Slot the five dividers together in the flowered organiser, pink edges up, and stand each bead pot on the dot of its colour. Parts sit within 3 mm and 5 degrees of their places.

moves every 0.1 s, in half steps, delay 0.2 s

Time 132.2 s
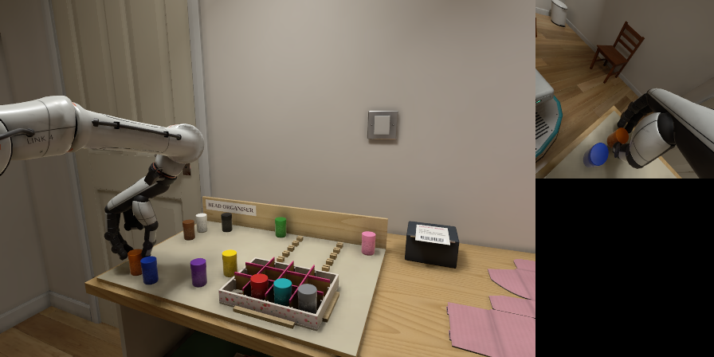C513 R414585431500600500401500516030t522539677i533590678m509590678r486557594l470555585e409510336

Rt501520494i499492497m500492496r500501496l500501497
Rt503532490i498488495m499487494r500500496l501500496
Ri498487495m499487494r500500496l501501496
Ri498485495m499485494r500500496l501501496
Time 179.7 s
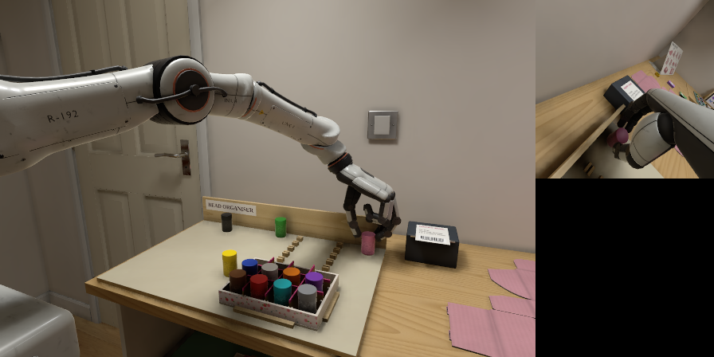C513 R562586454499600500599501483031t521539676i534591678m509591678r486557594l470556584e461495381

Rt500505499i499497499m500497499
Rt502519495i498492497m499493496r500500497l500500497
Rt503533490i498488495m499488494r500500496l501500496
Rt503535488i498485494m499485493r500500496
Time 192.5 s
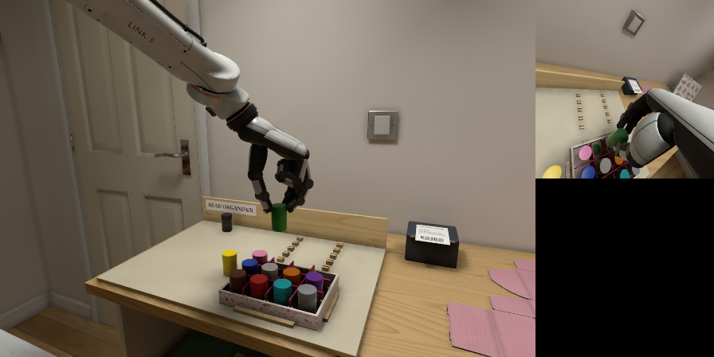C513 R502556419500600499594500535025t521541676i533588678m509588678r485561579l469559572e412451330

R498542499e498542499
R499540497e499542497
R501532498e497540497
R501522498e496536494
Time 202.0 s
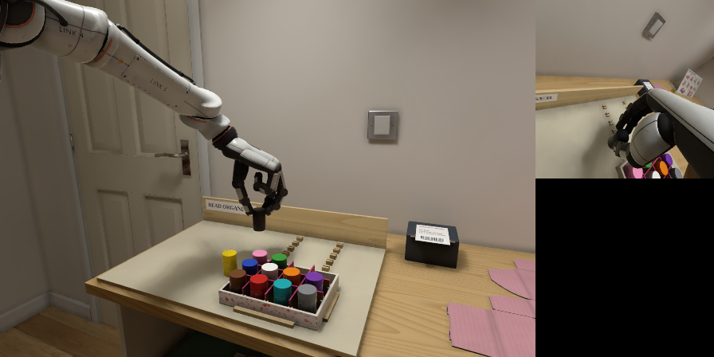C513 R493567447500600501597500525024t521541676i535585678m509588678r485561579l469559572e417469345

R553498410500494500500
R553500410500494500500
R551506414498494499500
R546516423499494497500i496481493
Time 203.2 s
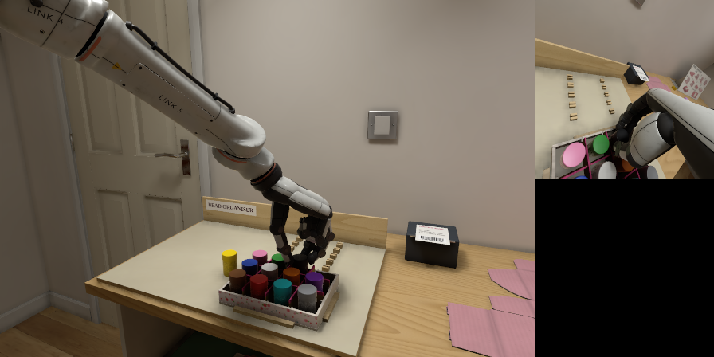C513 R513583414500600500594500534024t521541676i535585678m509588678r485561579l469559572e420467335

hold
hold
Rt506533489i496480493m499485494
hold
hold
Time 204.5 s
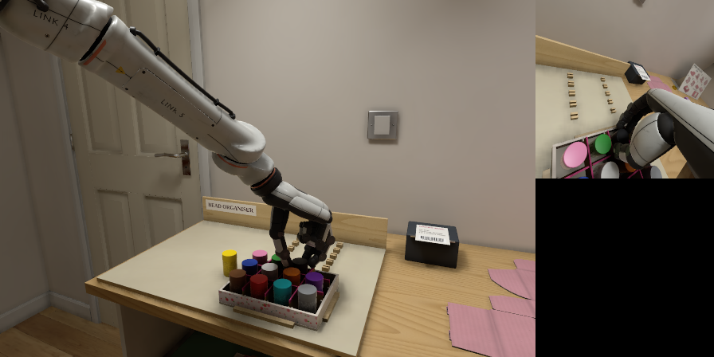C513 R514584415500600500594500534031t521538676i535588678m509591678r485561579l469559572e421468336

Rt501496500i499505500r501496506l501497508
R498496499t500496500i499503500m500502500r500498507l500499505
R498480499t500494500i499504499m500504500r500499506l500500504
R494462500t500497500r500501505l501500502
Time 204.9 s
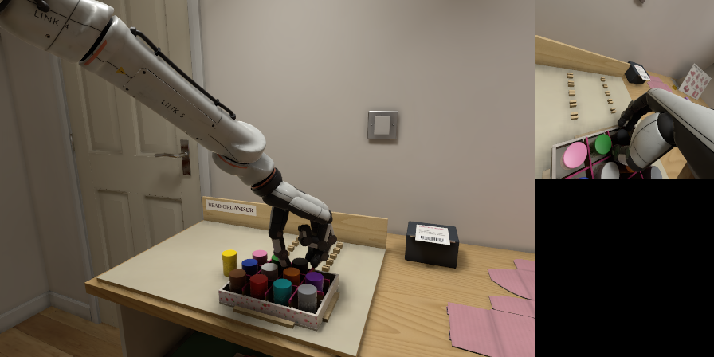C513 R513584415500600500594500534043t521533676i534597678m509596678r486557587l469556580e420468336

R470460508t500502500i500502500r500500503l501500502
R441472517r500500503l501500502
R421486525l500500502
R412494528l500499502
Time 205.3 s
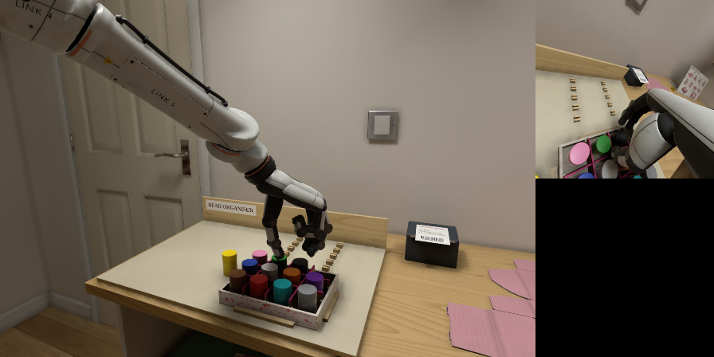C513 R507577417500600500594499534047t521532676i534600678m509600678r486557593l470556583e415466332

R407500529
R407500529
R409500530
R416502528
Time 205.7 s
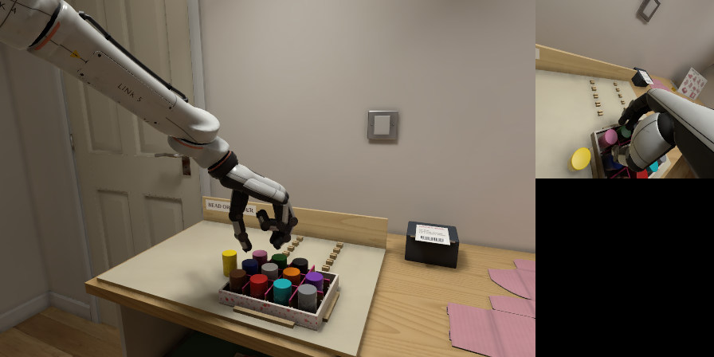C513 R487577423501600500594499534046t521532676i534600678m509600678r486557594l469555585e409465329

R435506522
R460510511
R479510505
hold
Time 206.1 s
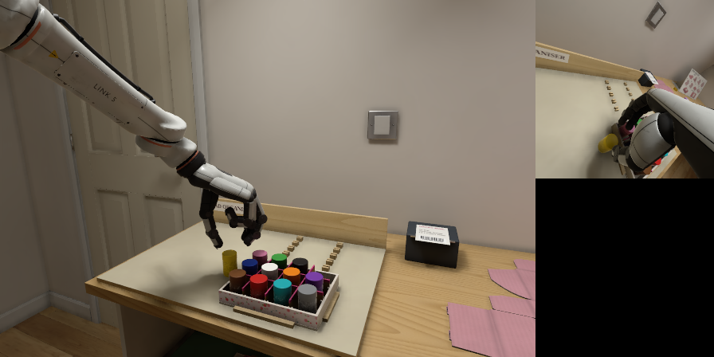C513 R473578428501600500594499534046t521532676i534600678m509600678r486557594l469555585e406464328

hold
hold
hold
hold
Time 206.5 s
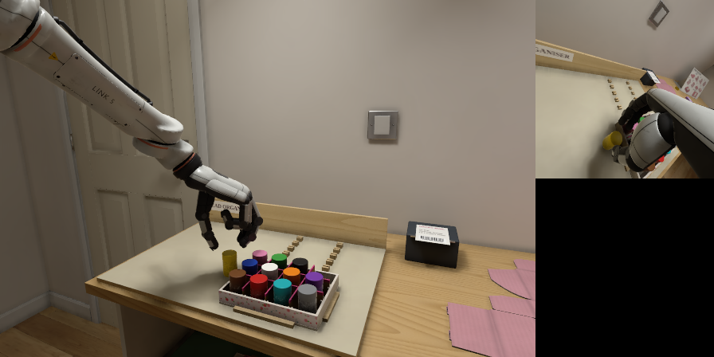C513 R472578428500600500594500534046t521532676i534600678m509600678r486557594l469555585e407464328

hold
R501514498500498500500t500504500i500495500m500495500
R501530498
R501536498t500504500i500495500m500495500
R500526500t500503500i500495500m500495500
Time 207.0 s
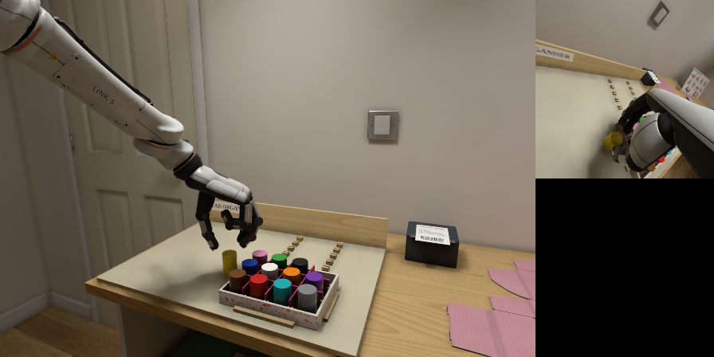C513 R472581428500600500594500535041t522535676i534597678m509597678r486557594l469555585e407465330

R499514497t500503500i500495500m500495500
Rt500503500i500495500m500495500
Rt500504500i500494500m500495500
R500498500499500502500t500499500i500494500m500495500
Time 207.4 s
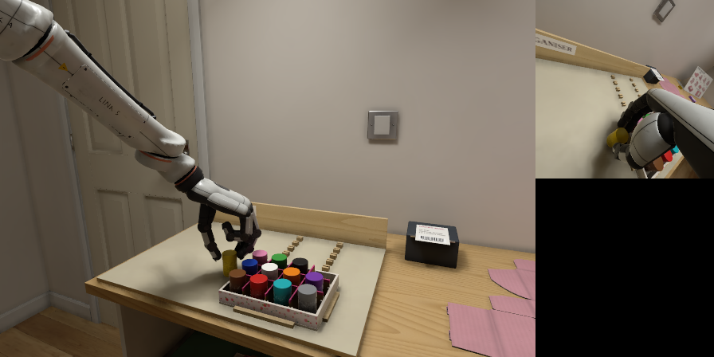C513 R472586428500600500594500535031t522538676i534591678m509591678r486557594l469555585e408465332

Rt500506499i500497499m500497499r500500499l501500499
R501500498500500500500t501520495i499493497m500493496r500500496l501501497
Rt503533490i498488495m499488494l501501496
Rt503534488i497485494m499485493r500500496l501501496
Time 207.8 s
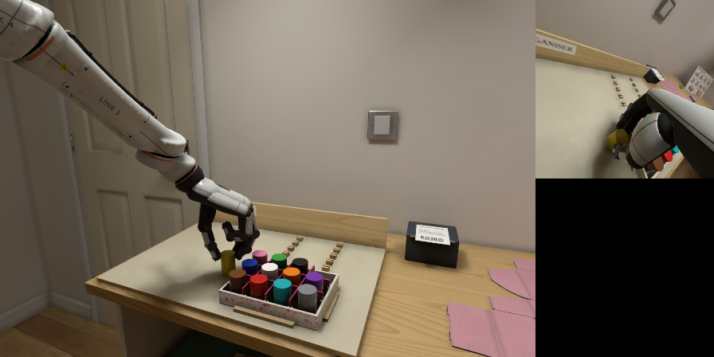C513 R472586428499600499594501535028t521538677i534587678m509588678r486557593l470555584e408465332

Rt503534488i497483494m499483493r500500496l501501496
Ri497482494r500500496
R501494498t503533489r500501496l500501497
R501472498r500501496l500501497
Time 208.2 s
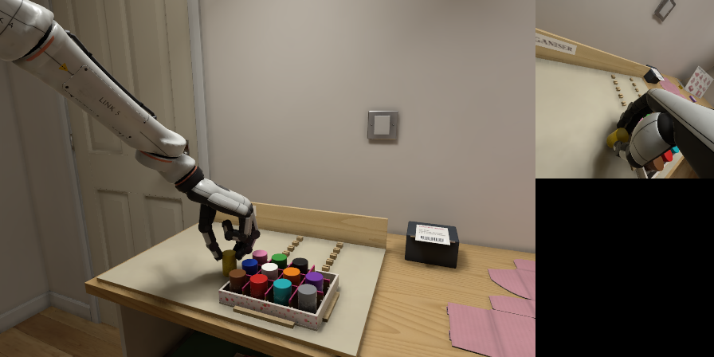C513 R472586428500600500594500535025t522542676i534588678m508588678r486557588l470557579e408465332

R505446498
R520422492r499501496l500501497
R538410484
R557422476500500500500
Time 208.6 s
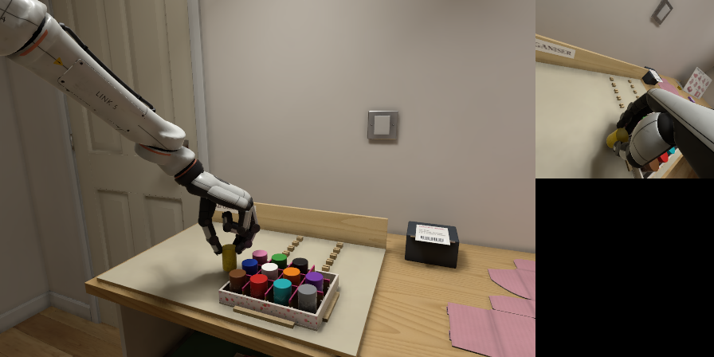C513 R473578428500600500594500535025t522541676i534587678m508588678r486558583l470558575e406464327

R576442470r500502498l500501498
R590466466
R595482464
R598492462
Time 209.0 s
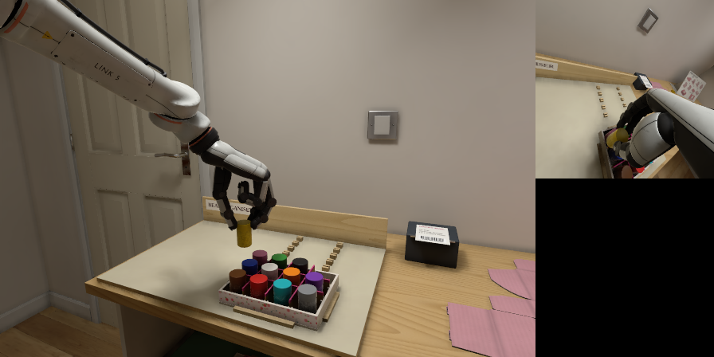C513 R487563422500600500594500535025t522541676i534588678m508588678r486559580l469560573e406464324

R598498462
R598502462
R596510462
R579528468
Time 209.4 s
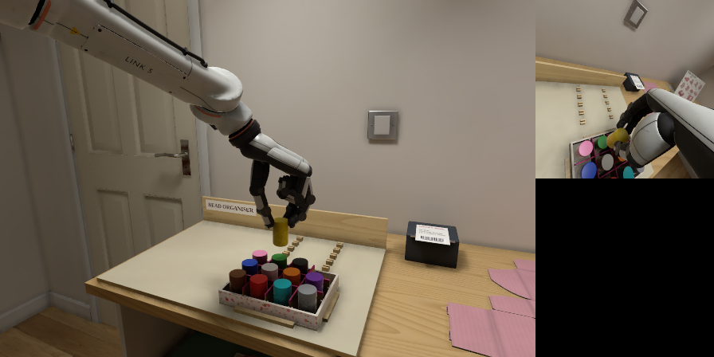C513 R509562415499600500593501535025t522541676i534587678m508588678r486560580l469560572e413465328

R559546476
R532558488
R510560497
R497560501
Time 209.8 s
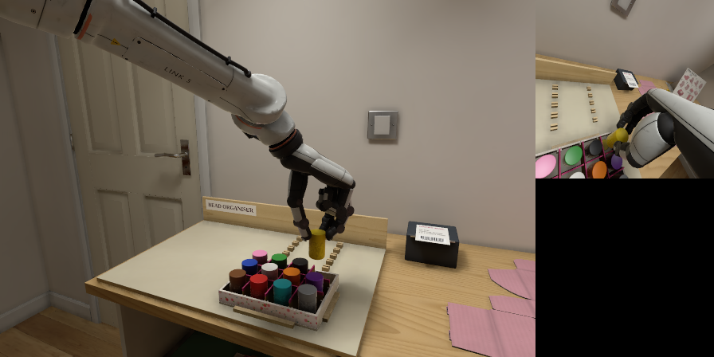C513 R525569409499600500594501535025t522541676i534588678m508588678r486560580l469560572e421467333

R494556500
R496544501
R498528499
R498514499
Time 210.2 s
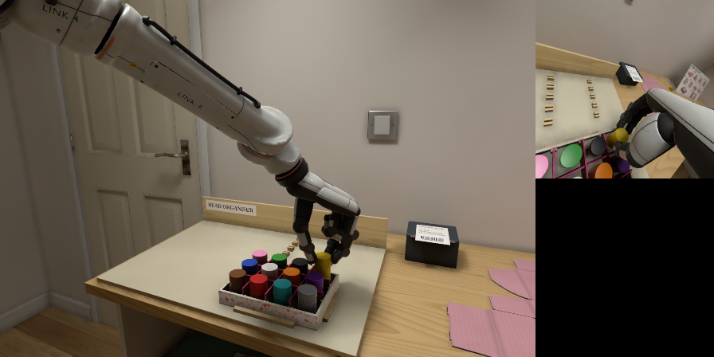C513 R525582409499600500594501535025t522541676i534587678m508588678r486560580l469560572e425469336

hold
hold
hold
hold
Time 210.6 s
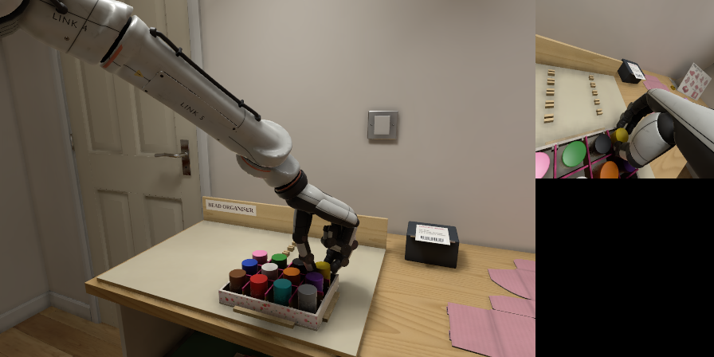C513 R525584409500600500594500535025t521541676i534587678m508588678r486560580l469560572e425469336

R499500497t502517496i498491498m500492497
R499502497t500499500i500499500m500499500
Ri500501500m500501500
Rt500499500i500502500m500502500
Rt500499500i500502500m500502500
Rt500498500i500502500m500502500
Rt500495500i500506500m500507500r500500504l501498504
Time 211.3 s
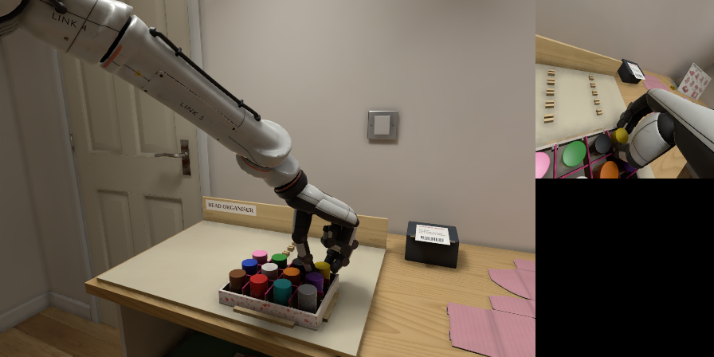C513 R525584409500600500594500535030t522539676i534590678m508590678r486560580l469560572e425469336

Rr500498505l500498504
Rt499495501m500504500r500496506l501497508
R496496499t499494501i500503500m501502500r500498508l500499505
R496474499t499489500i500507500m501507500l500500504
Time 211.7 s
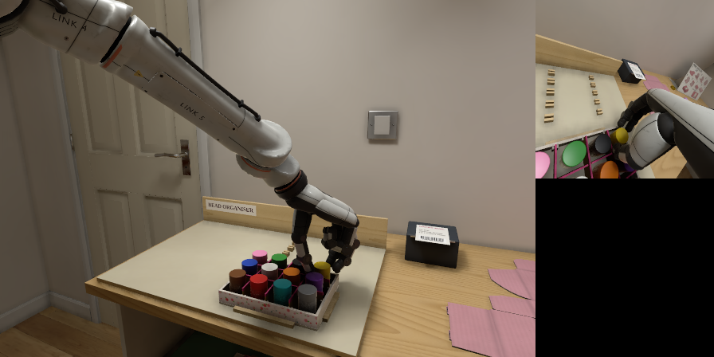C513 R525585409500600500594500535039t522536676i534596678m508596678r486559584l469558576e425469336

R495448496t500487500i500511500m500510500r500501505l500500502
R477426486t500494500r500500503l501500502
R452422475t501500500m500504500r500500503l501500502
R430430463l501500502
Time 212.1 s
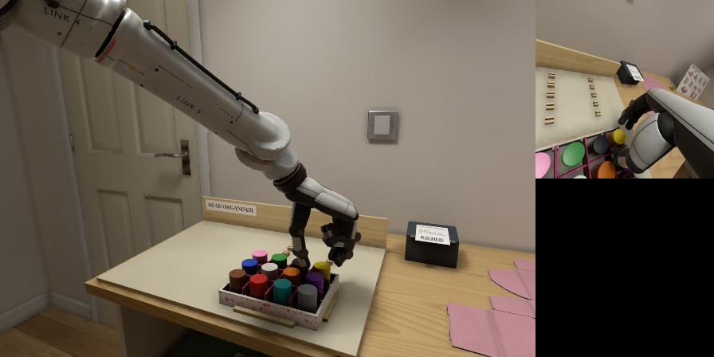C513 R524577408500600500594500535060t521524677i534605678m509605678r486557592l469557581e420467332

R418444456l500499502
R414452455l500499501
R416456456499500502500l500499501
R434466464
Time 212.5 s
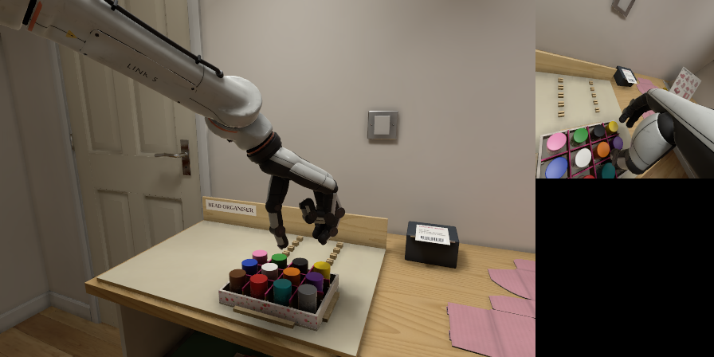C513 R509563400501600501594499535061t522525677i534608678m509607678r486557594l469556584e403464318

R455478476
R478490490
R494496498
R500500500
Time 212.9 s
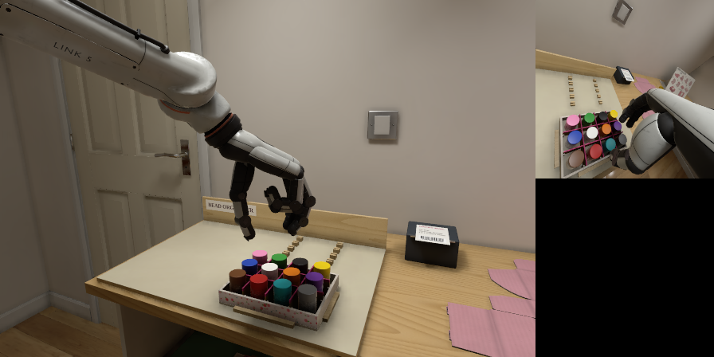C513 R496557393501600501594498535061t522525677i534608678m509607678r486557594l469555585e393465309

hold
hold
hold
hold
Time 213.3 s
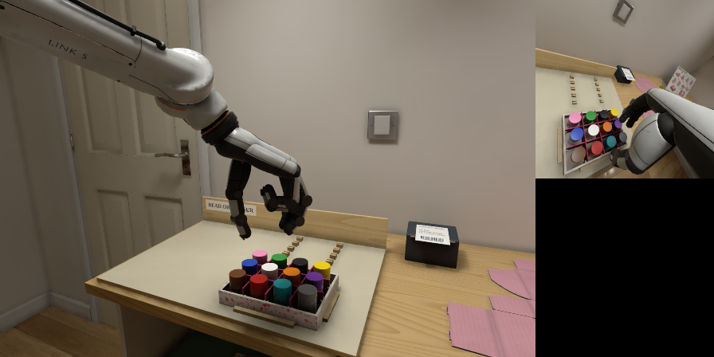C513 R496557394500600500594500535061t522525677i534608678m509607678r486557594l469555585e393464310

hold
hold
hold
hold
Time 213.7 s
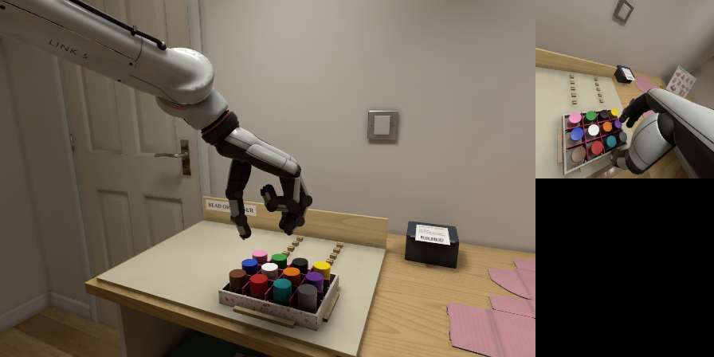C513 R496557393500600500594500535061t522525677i534608678m509607678r486557594l469555585e393464310

hold
hold
hold
hold
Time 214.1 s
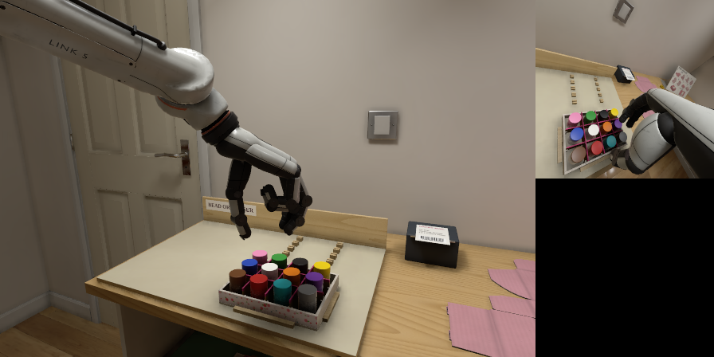C513 R496557393500600500594500535061t522525677i534608678m509607678r486557594l469555585e393464310

done
